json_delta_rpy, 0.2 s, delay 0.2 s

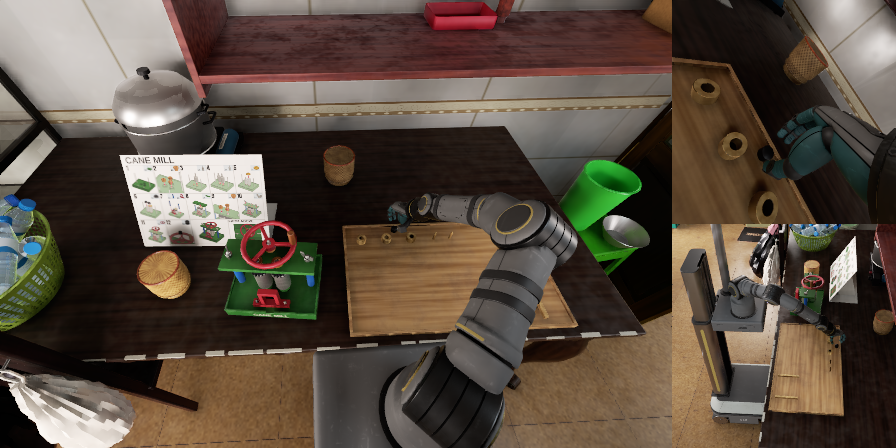R 585 -81 795, 1 0 -100, 94 34 1, 37, tips 13 14 105, 18 64 105, 3 64 105. Base. Camera 15 153 1543, 61 -4 -79, -7 -100 0

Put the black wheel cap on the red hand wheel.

{"arm": {"position": {"x": -0.1, "y": 0.4, "z": -9.0}, "rotation": {"roll": 0.0, "pitch": 0.3, "yaw": 0.0}, "grip": 0.11, "thumb": {"thumb_x": 0.8, "thumb_y": 9.9, "thumb_z": -2.4}, "index": {"index_x": 0.0, "index_y": -6.4, "index_z": -1.3}, "middle": {"middle_x": 0.0, "middle_y": -3.6, "middle_z": -0.8}}}
